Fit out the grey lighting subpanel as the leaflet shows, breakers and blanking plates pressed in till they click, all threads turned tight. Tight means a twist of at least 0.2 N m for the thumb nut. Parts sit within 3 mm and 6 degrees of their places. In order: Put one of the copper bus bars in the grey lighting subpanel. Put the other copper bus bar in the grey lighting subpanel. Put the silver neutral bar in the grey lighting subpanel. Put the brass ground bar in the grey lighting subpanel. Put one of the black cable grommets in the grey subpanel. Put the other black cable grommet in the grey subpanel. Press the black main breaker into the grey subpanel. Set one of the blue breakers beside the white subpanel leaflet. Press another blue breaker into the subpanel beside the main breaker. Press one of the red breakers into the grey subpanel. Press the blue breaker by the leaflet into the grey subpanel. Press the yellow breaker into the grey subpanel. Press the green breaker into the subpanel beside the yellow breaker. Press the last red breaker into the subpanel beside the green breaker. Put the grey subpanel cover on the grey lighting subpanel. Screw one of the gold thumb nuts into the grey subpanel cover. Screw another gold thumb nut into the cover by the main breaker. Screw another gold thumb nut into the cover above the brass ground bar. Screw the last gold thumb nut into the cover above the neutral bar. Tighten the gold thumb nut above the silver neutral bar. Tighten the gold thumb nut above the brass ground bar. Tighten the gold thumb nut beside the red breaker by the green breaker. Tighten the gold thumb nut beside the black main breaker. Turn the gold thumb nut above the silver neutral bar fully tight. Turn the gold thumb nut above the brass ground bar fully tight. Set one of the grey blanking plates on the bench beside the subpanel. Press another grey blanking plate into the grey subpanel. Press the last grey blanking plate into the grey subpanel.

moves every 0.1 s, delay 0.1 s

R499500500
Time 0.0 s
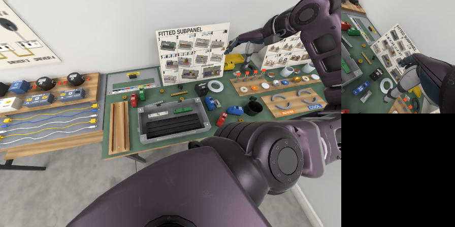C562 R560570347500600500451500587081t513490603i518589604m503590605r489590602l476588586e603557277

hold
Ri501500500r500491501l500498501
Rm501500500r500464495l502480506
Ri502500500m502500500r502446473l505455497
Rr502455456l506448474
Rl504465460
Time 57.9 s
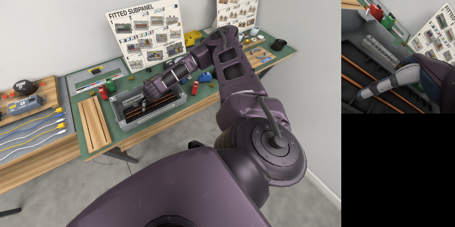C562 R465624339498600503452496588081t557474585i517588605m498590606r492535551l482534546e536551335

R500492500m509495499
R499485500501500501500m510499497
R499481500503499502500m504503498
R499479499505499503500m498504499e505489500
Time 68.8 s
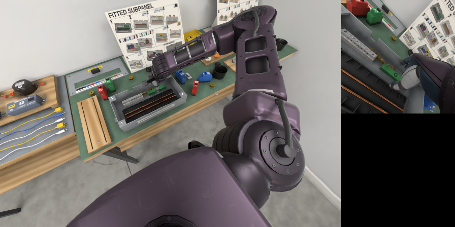C562 R477612349503600495451506587019t512528604i513583606m505536562r492534555l482533550e549540332

R490500498507500504500t500497501i500490499m500500501r500500501
R490501498507500504500t500501500i500489500
R490501498508500505500t500505500i500490500
R491500498508500505500t500504500i500488500
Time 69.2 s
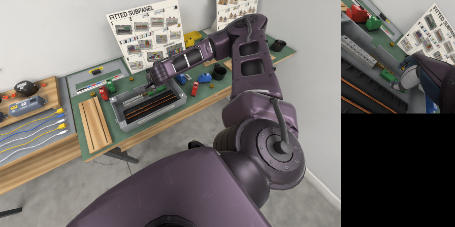C562 R473614349498600505451494587020t512522605i513572605m505536562r492534556l482533550e547545333

R491500498508500505500t500503500i500488500
R490500498508500504500t500503500i500488500
R490500499508500504500t501510497i501490498m500500499r500500499
R490500499507500504500t503528488i504474490m500500498r500500498l500500498
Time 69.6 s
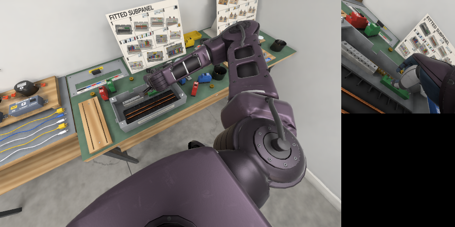C562 R469614349491598516452482586010t512525605i513558606m505536562r492534556l482533550e545549333

R491500498507500505500t501505498i501493498m500501500r500500499l501500500
R491500498508500505500t501511495i502486495m500500499r500500499l500500499e492508501
R491501498508500504500t499489504i498509503m500500501r500500501l500500501e492506502
R490500498507500504500t500498501i499501501m500500499r500501500l500499500
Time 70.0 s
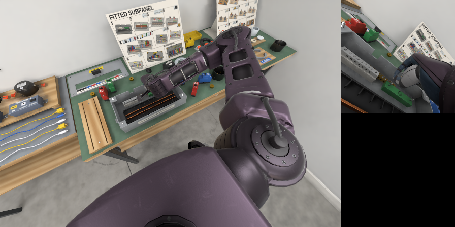C562 R465614349485595526453470583000t513537601i515545602m505537561r492534554l482533549e542551334

R492500498506500503500t499489504i498507503m500500501r500500501l500500501
R495500498504500502500
R497500499503500501500
R499500499501500501500t500497500
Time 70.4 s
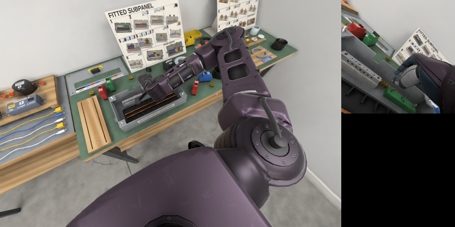C562 R462612349482593533455462581005t512527605i513552605m505537562r492534555l482533550e540552334

hold
R500501499
R499506500
R498512501
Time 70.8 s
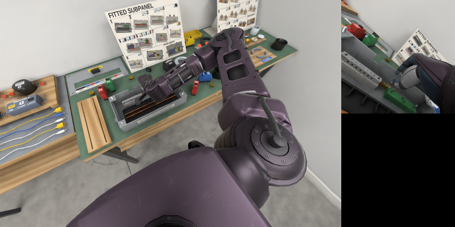C562 R462613349481592533455462581007t512525604i513553605m505537562r492534555l482533550e540553334

R498515501
R499514501
R499509500
hold
